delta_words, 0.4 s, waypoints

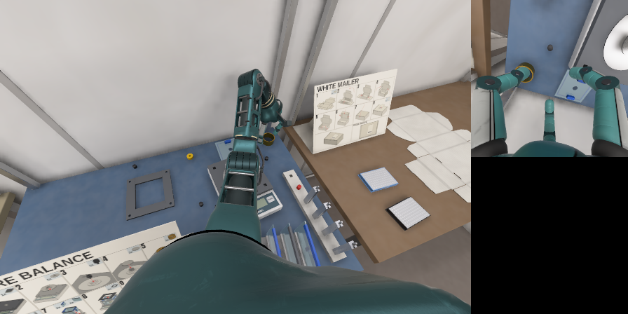R 118 548 520, 0 100 0, -99 0 -14, 76, tips 0 -46 153, 40 23 153, -40 23 153. Base. Camera 686, 0 81 59, 100 0 0

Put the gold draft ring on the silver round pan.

R up 1 near 1 tipaway 0 open 1t500499500i500500500m500500500 B543499463
